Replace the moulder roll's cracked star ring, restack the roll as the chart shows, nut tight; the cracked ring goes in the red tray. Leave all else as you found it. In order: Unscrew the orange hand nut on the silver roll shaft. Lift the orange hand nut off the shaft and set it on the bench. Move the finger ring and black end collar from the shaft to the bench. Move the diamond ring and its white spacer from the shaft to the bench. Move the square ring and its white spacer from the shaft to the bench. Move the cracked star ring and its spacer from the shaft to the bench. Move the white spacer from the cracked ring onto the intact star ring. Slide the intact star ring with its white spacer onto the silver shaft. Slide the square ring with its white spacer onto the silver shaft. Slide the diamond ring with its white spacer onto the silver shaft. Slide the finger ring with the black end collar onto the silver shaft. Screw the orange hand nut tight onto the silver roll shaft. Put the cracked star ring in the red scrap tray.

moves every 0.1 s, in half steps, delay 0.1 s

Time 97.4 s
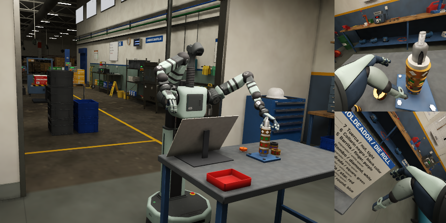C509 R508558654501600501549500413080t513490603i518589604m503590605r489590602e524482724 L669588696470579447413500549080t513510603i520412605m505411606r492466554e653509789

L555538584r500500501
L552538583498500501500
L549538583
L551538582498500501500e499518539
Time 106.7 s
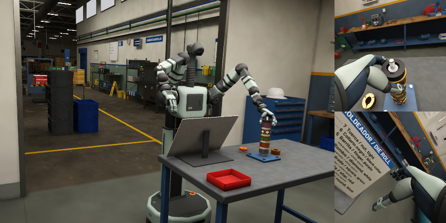C509 R508559654500600501549500413080t513490603i518589604m503590605r489590602e524481723 L659578679470579447413500550056t514496604i520427605m505427605r491464547e634494769

L510492522t499508500i500492500m500491500r500501504
L517490543t499509500i500491500m500489500
L524492558502504499500t499508500i500492500m500489500r500501504
L521498557502512495500m500494500r500501504
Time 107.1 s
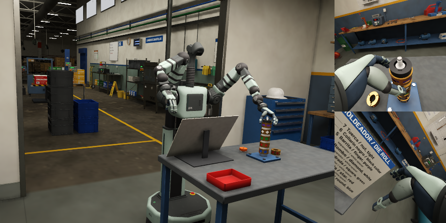C509 R508559654500600501549500413080t513490603i518589604m503590605r489590602e524481724 L661577685470579447413500550074t513504604i520418605m505417605r491465550e635493773

L510508547503522489500i500497500m500498500r501501504
L503518537504530486500i500500499m500501500
L498522533505534484500t500499500r500501502
L496526534505534484500
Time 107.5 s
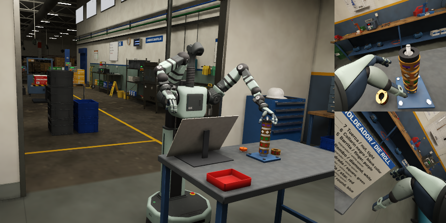C509 R508558654500600501549500413080t513490603i518589604m503590605r489590602e524481723 L664579695468583454423505564080t513508604i520415606m505414605r492466554e639494782

L496528537505534484500
L494528538505534484500
L495528535505536484500
L492528530504536486500
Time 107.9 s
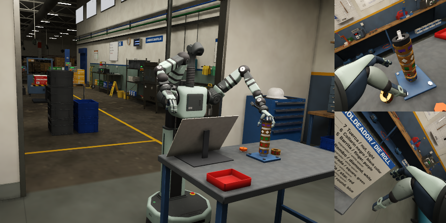C509 R508558654500600501549500413080t513490603i518589604m503590605r489590602e524481723 L663585702468588465443511581078t513507604i520418606m505414605r491466555e643497785

L489528525504534486500
L485530522505534484500
L483528519505534484500
L480528514505534484500
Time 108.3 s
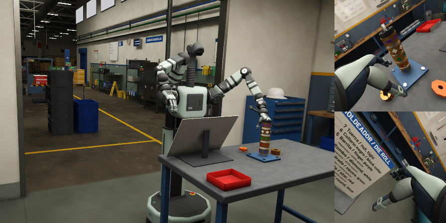C509 R508558654500600501549500413080t513490603i518589604m503590605r489590602e524481723 L661592708471593476467514593078t513507604i520418606m505414605r491466555e646501786

L477528508505534484500
L473528501505534484500
L471528498505534484500
L468528495505534484500
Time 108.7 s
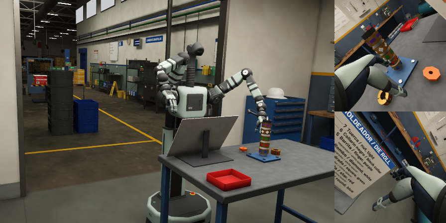C509 R508558654500600501549500413080t513490603i518589604m503590605r489590602e524481723 L657598709477596486492513599078t513507604i520418606m505414605r491466555e647503781

L466528492505534484500
L464528486505534484500
L463530484503534485500
L462528485503534485500
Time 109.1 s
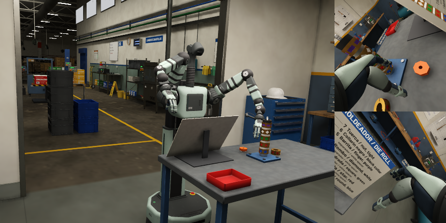C509 R508558654500600501549500413080t513490603i518589604m503590605r489590602e524481723 L650605707486599494519509598078t513507604i520418606m505414605r491466555e646504772

L462528485505534484500
L467524486505534484500
L472526491506532485500
L472536495503522489500
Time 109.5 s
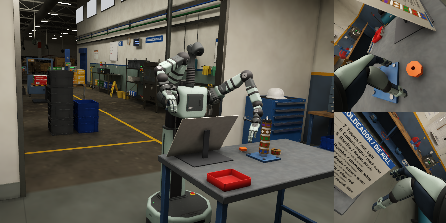C509 R508559654500600501549500413080t513490603i518589604m503590605r489590602e524481724 L644611704496600499543503590078t513507604i520418606m505414605r491466555e643506762

L469548499502512495500
L478544501
L486530503
hold
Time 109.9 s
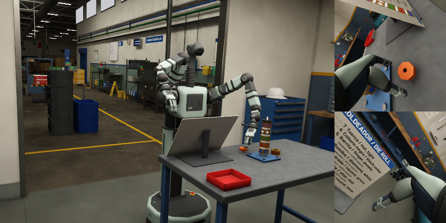C509 R508559654500600501549500413080t513490603i518589604m503590605r489590602e524481724 L639620704500600500550500586078t513507604i520418606m505414605r491466555e642511755

L498502504
hold
hold
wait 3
L501500502
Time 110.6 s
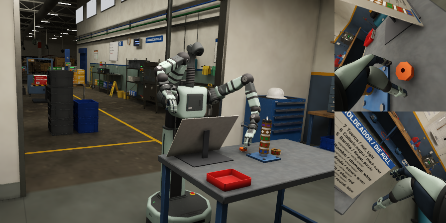C509 R508558654500600501549500413080t513490603i518589604m503590605r489590602e524481724 L638621704500600500550500586078t513507604i520418606m505414605r491466555e642512754

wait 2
L498498501
hold
L495500503t500495500i500498499m500503500
L491506505t500492500i500502499m500507500
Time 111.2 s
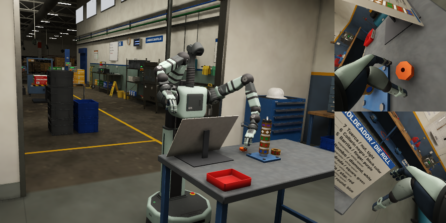C509 R508559654500600501549500413080t513490603i518589604m503590605r489590602e524481724 L638621704500600500550500586077t513506604i520418606m505415605r491466555e642512754

L485512506t500489500i500505499m500510500
L480516509t500489500i500505499m500511500
L478516510t500489500m500511500
L482514508t500488500i501504499m500511500
